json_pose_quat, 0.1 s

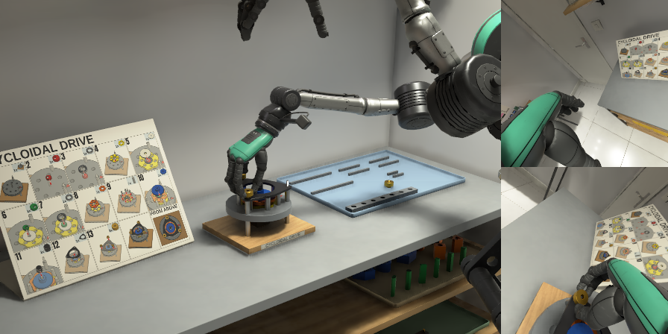R 585 -256 932, 1 0 -100, 87 49 1, 17, tips 14 32 124, 24 65 125, 6 63 125, -10 41 62, -21 39 56. L 540 187 1366, 0 1 -100, -100 0 0, 96, tips 15 12 123, 21 -106 124, 4 -106 125, -13 -107 122, -28 -104 102. Base. Camera 624 1385 1572, -3 -94 -34, -100 3 0
{"right": {"position": [0.585, -0.256, 0.932], "rotation": [0.004, 0.503, 0.864, 0.001], "gripper": 0.017, "thumb": [0.014, 0.032, 0.124], "index": [0.024, 0.065, 0.125], "middle": [0.006, 0.063, 0.125], "ring": [-0.010, 0.041, 0.062], "little": [-0.021, 0.039, 0.056]}, "left": {"position": [0.540, 0.187, 1.366], "rotation": [0.001, -0.707, 0.707, 0.002], "gripper": 0.096, "thumb": [0.015, 0.012, 0.123], "index": [0.021, -0.106, 0.124], "middle": [0.004, -0.106, 0.125], "ring": [-0.013, -0.107, 0.122], "little": [-0.028, -0.104, 0.102]}, "base": [0.000, 0.000, 0.000]}

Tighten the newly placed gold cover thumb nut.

{"right": {"position": [0.585, -0.254, 0.932], "rotation": [0.002, 0.689, 0.725, 0.004], "gripper": 0.002, "thumb": [0.018, 0.048, 0.119], "index": [0.023, 0.057, 0.122], "middle": [0.005, 0.056, 0.122], "ring": [-0.010, 0.041, 0.060], "little": [-0.020, 0.040, 0.054]}, "left": {"position": [0.540, 0.188, 1.366]}}
